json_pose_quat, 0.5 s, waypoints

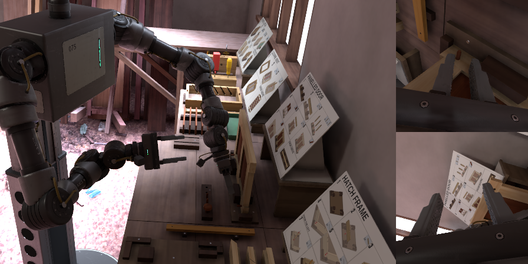R 479 -11 339, 87 48 11, 30 -36 -88, 56. L 612 186 81, 50 -36 -79, -26 81 -53, 22. Base. Camera 878 -1045 1015, -28 83 -49, 93 36 7
{"right": {"position": [0.479, -0.011, 0.339], "rotation": [0.531, -0.640, 0.194, -0.521], "gripper": 0.056}, "left": {"position": [0.612, 0.186, 0.081], "rotation": [0.218, -0.197, 0.925, -0.241], "gripper": 0.022}, "base": [0.000, 0.000, 0.000]}

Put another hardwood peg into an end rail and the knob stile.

{"right": {"position": [0.480, -0.012, 0.339]}, "left": {"position": [0.521, 0.183, 0.098], "rotation": [0.142, 0.054, 0.988, -0.034]}}
